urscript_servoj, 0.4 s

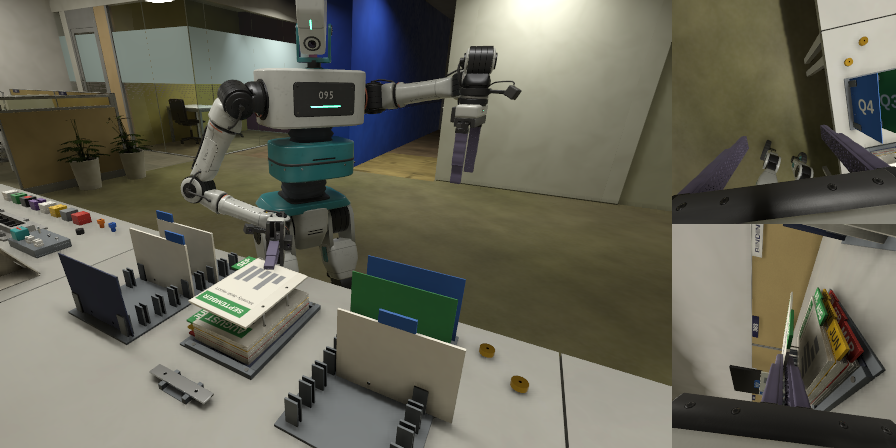R joints -21 26 -36 110 -86 -68 10, 414 -289 99, 90 -44 -2, -4 -3 -100, 4. L joints 101 36 -88 83 -82 99 -103, 520 200 301, 0 0 -100, 49 -87 0, 128. Torso joints 385. Base. Camera 1130 -510 512, -81 45 -38, 48 87 1
servoj([-0.3594, 0.4529, -0.6358, 1.9164, -1.5083, -1.1869, 0.1695]) # right
rq_move(246) # right
servoj([1.7551, 0.6264, -1.5300, 1.4526, -1.4395, 1.7361, -1.7923]) # left
rq_move(0) # left
set_torso([0.385])
set_base([0.000, 0.000, 0.0000])

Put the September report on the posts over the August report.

servoj([-0.3571, 0.4511, -0.6378, 1.9054, -1.5151, -1.1879, 0.1790]) # right
rq_move(254) # right
set_base([0.000, 0.000, 0.0001])
